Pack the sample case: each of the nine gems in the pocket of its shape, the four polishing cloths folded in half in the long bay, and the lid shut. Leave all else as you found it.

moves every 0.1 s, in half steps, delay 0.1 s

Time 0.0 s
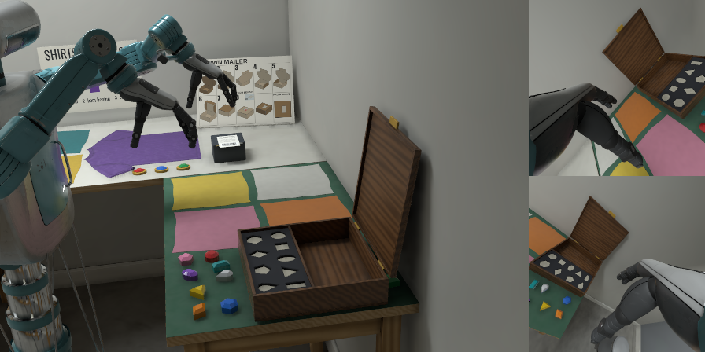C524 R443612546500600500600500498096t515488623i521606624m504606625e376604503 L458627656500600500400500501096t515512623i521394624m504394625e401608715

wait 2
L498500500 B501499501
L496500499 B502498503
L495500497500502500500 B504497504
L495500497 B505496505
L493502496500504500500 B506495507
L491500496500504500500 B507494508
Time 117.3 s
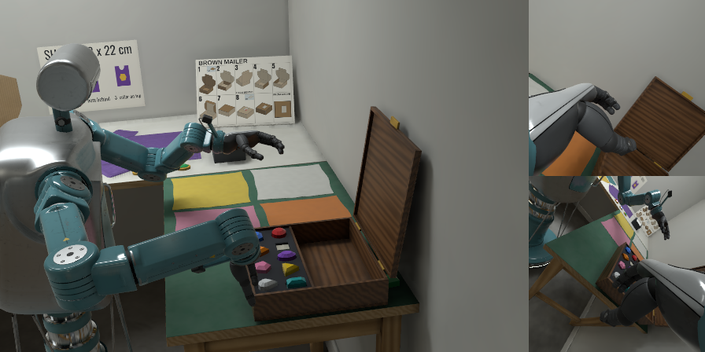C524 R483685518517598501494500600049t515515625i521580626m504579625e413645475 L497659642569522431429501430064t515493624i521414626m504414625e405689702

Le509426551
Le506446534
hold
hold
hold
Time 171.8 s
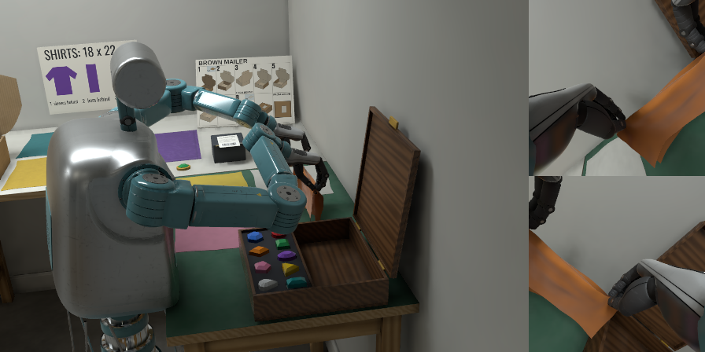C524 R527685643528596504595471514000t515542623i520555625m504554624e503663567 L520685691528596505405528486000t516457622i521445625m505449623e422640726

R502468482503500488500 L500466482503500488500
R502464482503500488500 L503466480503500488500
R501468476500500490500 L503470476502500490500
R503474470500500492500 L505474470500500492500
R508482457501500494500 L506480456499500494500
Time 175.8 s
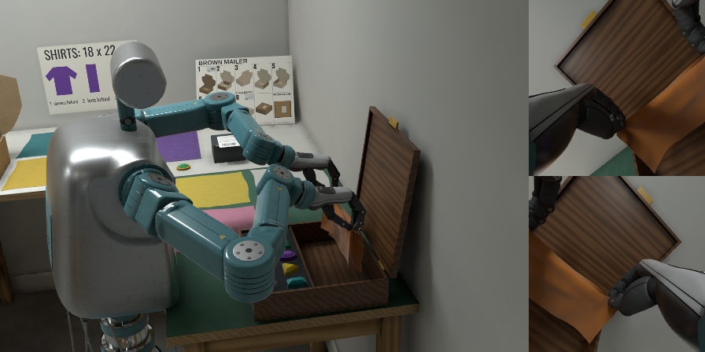C524 R542678569542591506590458513000t515542623i520554625m504554624e485655490 L535678616542591506410542486000t516457622i521445625m505449623e463640677

R498502500500500502500 L498502500500500502500
R494506499499500504500 L496504501499500504500
R490510500498500508500 L490506500498500508500
R486516499497500512500 L486510499497500512500
R482520500498500516500 L482512498498500516500
R480524499498500518500 L480514499498500518500
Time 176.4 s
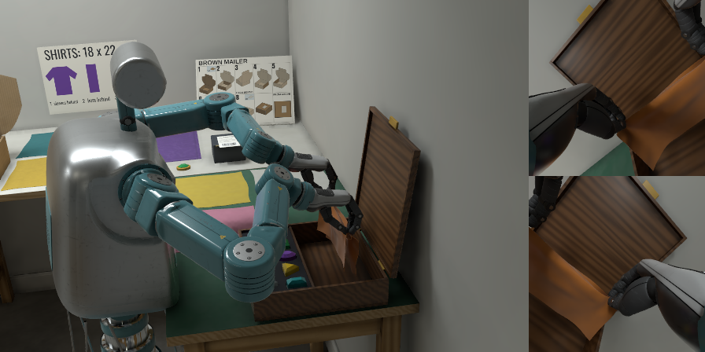C524 R539680568536593505592464514000t515542623i520554625m504554624e485655491 L532680616536593505408536486000t516457622i521445625m505449623e463640678

R480526497496500518500 L480514499498500518500
R480526497496500518500 L480516499498500518500
R480524499498500516500 L480514497496500516500
R480522497498500516500 L480514497496500516500
R478522497497500514500 L478516497499500514500
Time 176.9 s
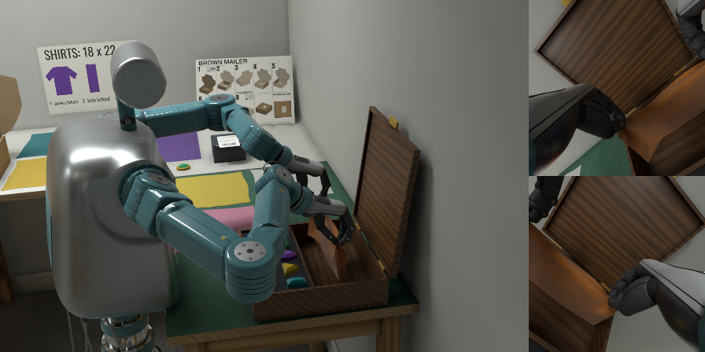C524 R533687568521598503597479514000t515542623i520554625m504554624e485656491 L526683615521598503403521485000t516457622i521445625m505449623e463641678

R478520497497500512500 L480516499499500512500
R480518497498500510500 L480516497498500510500
R480516497498500510500 L480516497498500510500
R481516496498500510500 L478516497498500508500e500500502
R481516496500500508500 L480514497498500508500
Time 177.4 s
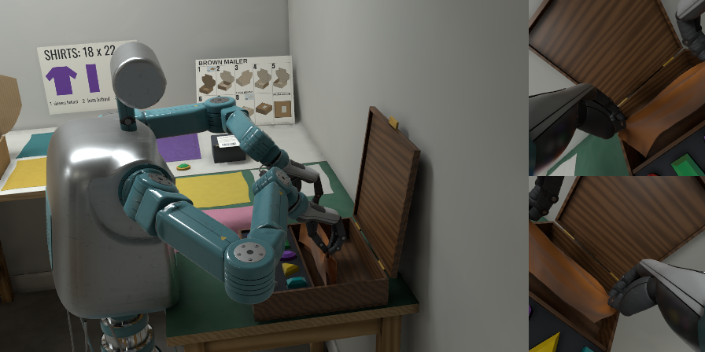C524 R527692567511599501598489515000t515542623i520554625m504554624e485656491 L520688615511599501402511485000t516457622i521445625m505449623e463643679

R482514496500500508500 L482514498498500508500
R484512498499500506500 L484512496500500508500
R488508497499500504500 L490508498
R492504498 L494506499500500502500
R498502500500500502500 L496504499
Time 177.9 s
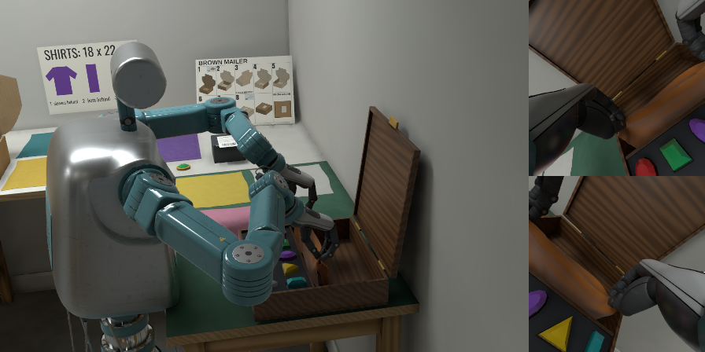C524 R523695566506600501599494515000t515542623i520554625m504554624e484656490 L516691614506600501401506485000t516457622i521445625m505449623e463644679

hold
R500500500
hold
hold
hold
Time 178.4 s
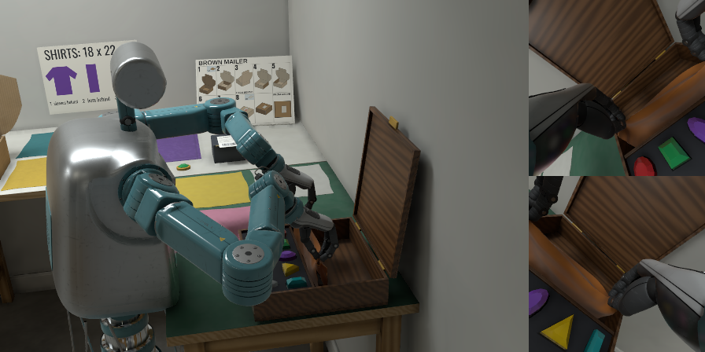C524 R523695566505600501599495515000t515542623i520554625m504554624e484656490 L516691614505600501401505485000t516457622i521445625m505449623e463644679

hold
R500498500 L500498500
R498490500e500488498 L496490501500500502500
R494480499500500502500 L494480501
R492476498 L492474498500500502500
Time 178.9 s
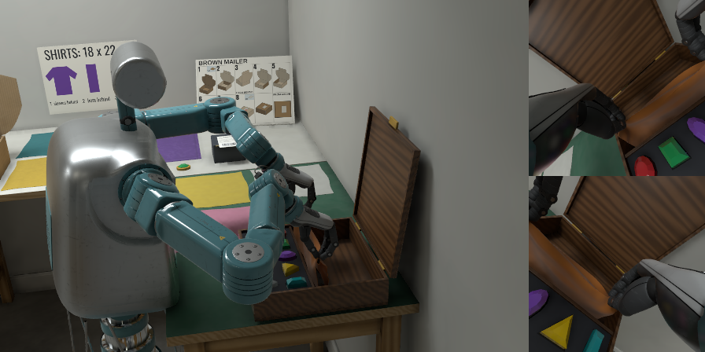C524 R522693566505600501599495515000t515542623i520554625m504554624e484655490 L515689614504600500401504485000t516457622i521445625m505449623e462643679

R492478498500500502500 L492476498
R492486498500500502500 L494486499
L496496501
hold
R500502500
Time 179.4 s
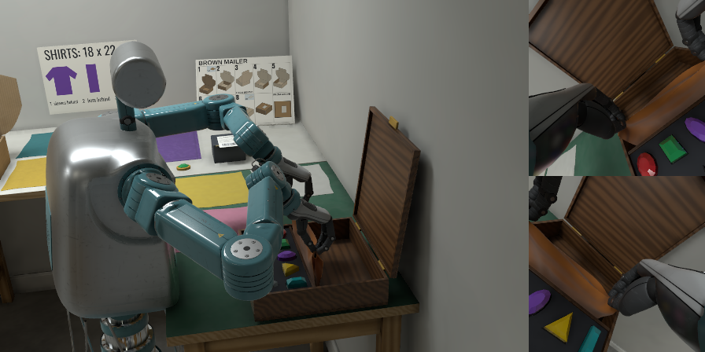C524 R521690566504600501599496515000t515542623i520554625m504554624e485653490 L514686614504600500401504485000t516457622i521445625m505449623e462641679

hold
hold
hold
hold
hold
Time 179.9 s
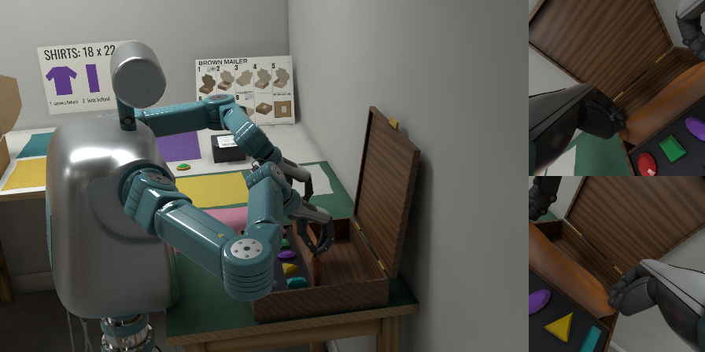C524 R521690566503600501599496515000t515542623i520554625m504554624e485654490 L514686614504600500401504485000t516457622i521445625m505449623e462641679

hold
hold
hold
hold
hold
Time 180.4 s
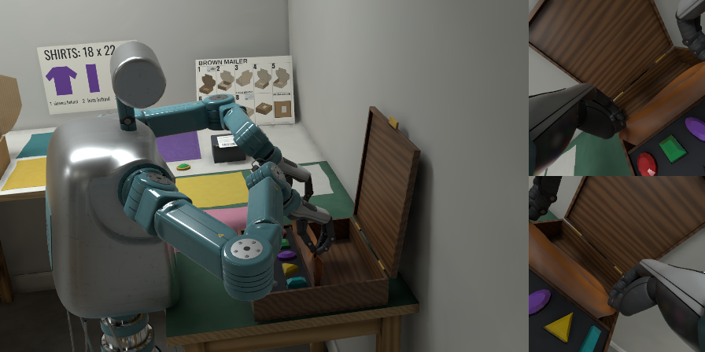C524 R521690566503600501599496515000t515542623i520554625m504554624e485654490 L514686614504600500401504485000t516457622i521445625m505449623e462641679

L500502500
R502502500500500498500 L502504500
R506506501501500496500 L506506499500500498500
R508510502501500496500 L508508500501500496500
R510510500501500494500 L512510503501500494500
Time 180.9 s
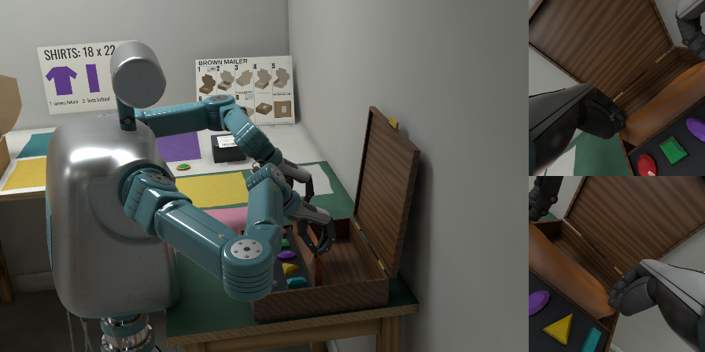C524 R522691566505600501599495515000t515542623i520554625m504554624e484654490 L514687614505600501401505485000t516457622i521445625m505449623e462642679

R512510501501500494500 L514510503502500492500
R516512504500500492500 L518512504502500492500
R518512504500500492500 L520512503502500492500
R520512503502500492500 L521514505502500492500
R520512503502500492500 L521514505500500492500
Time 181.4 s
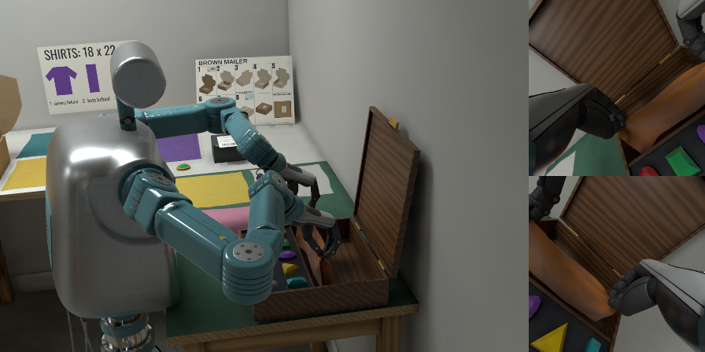C524 R526694567511599501598489515000t515542623i520554625m504554624e484656490 L519690615511599502402512485000t516457622i521445625m505449623e463644679

R520512503502500492500 L524514503500500492500
R522514503502500492500 L526514504502500492500
R522516503502500490500 L524516503502500490500
R522518503500500490500 L524518503500500490500
R519518504500500490500 L523520505500500490500e500508498
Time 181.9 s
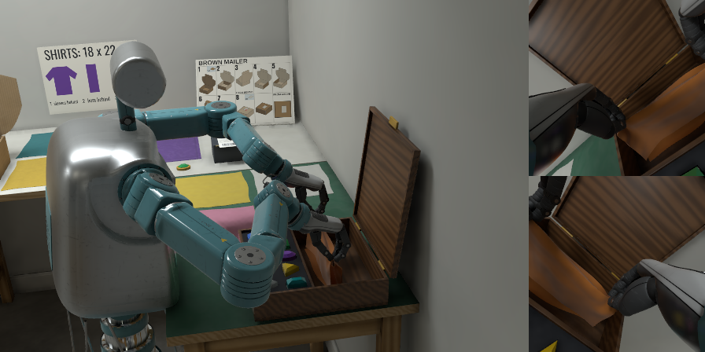C524 R532698568519598503597481515000t515542623i520554625m504554624e484658490 L526694616519598503403519485000t516457622i521445625m505449623e463646678

R521518505502500490500 L525522506502500490500
R522520503502500490500 L526522504502500490500
R520522503502500490500 L524524503502500490500
R518522502502500490500 L522524503500500490500
R518524502502500490500 L522526503500500490500
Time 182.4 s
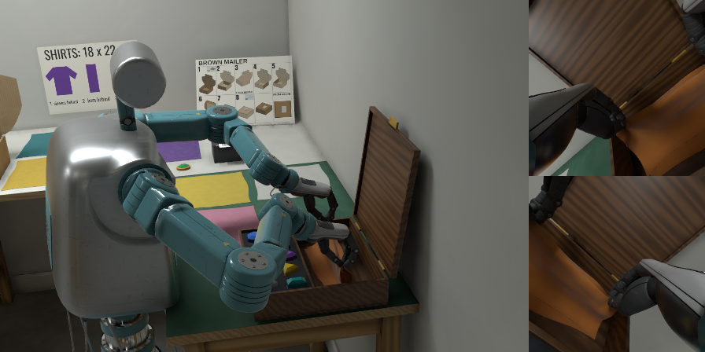C524 R538703569527596504595472514000t515542623i520554625m504554624e484661491 L532700617527596504405528485000t516457622i521445625m505449623e463650677

R518524502502500490500 L520528503502500490500
R516524504502500490500 L518530504502500492500
R514524503502500492500 L516528504502502492500
R512524503500500492500 L516528502500500492500e495540497
R510524500500500492500 L514528501500500492500e491552496
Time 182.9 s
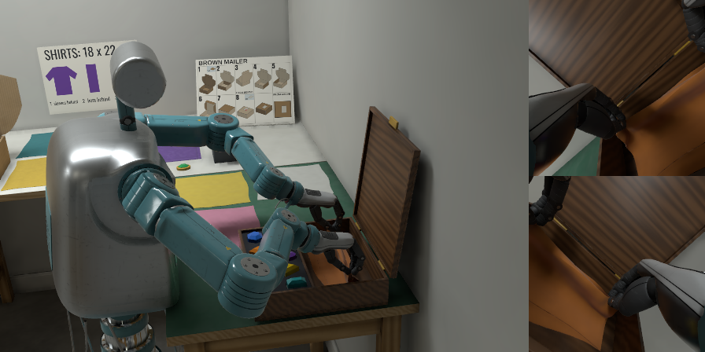C524 R542709569535594506593465514000t515542623i520554625m504554624e484665492 L538707618535594505407535486000t516457622i521445625m505449623e463655675

R508524500501500494500 L510528502502500492500e489552495
R506522501501500494500 L508524502e491540496
R506520501 L506524501501500496500e493532494
R504516501501500496500 L506518501501500496500e493524496
R502508500 L502510500e493518496
